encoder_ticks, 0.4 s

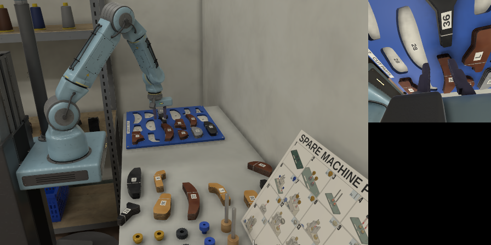R joints -19 33 19 120 -31 34 -46, 420 241 844, 1 0 -100, 100 2 1, 34. Torso joints 468. Base. Camera 350 -1164 1367, 13 92 -37, 99 -15 -3
1835,2426,2269,3417,1699,2436,1530,34,468,0,0,2048

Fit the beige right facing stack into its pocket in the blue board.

2017,2364,2269,3559,1693,2346,1417,34,468,0,0,2048
